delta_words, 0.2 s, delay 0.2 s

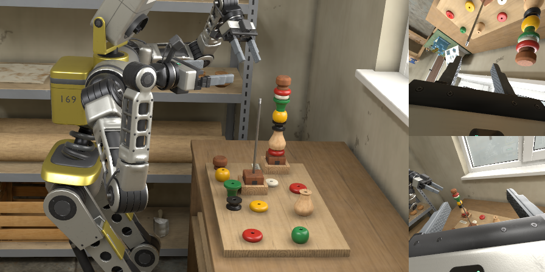R 43 433 1498, 80 7 60, 60 4 -80, 110. L 163 505 1910, 36 72 -60, 76 15 64, 58. Base. Camera 921, 2 37 93, 100 -5 0

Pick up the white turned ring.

R right 0 L right 24 down 29 near 20 tipaway 7 ccw 12 tipleft 11 B500500500
